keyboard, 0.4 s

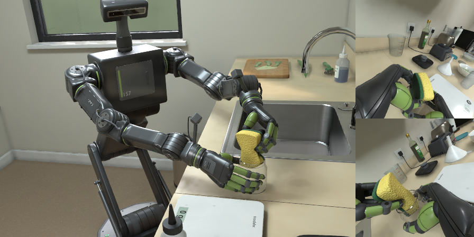R 167 517 864, 92 34 18, 20 0 -98, 71, tips 15 5 125, 21 90 126, 4 91 125, -12 91 121, -27 89 109. L 170 451 874, -46 64 -62, -79 3 61, 29, tips 13 -21 125, 24 -65 126, 7 -64 126, -10 -41 59, -22 -40 53. Camera 572, -3 38 93, 100 7 0

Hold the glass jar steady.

R> x15 L> d8 f9 s8 i2 j2 x17 thumb 0 -4 -1 index 0 3 -1 middle 0 1 0 ring 0 -2 -3 little 0 -1 -1
